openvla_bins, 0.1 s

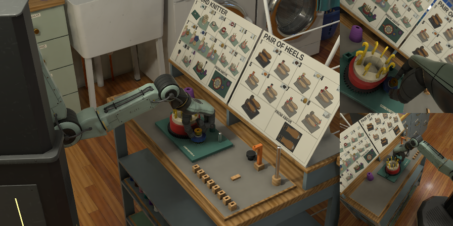R 99 63 1904, 5 83 56, 87 -31 38, 18, tips 20 29 148, 20 81 150, 8 52 89, -13 49 79. Base. Camera 1202, -5 -83 -56

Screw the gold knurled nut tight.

128 128 128 128 128 128 36 128 128 128 128 128 128 128 128 128 128 128 128 128 128 128
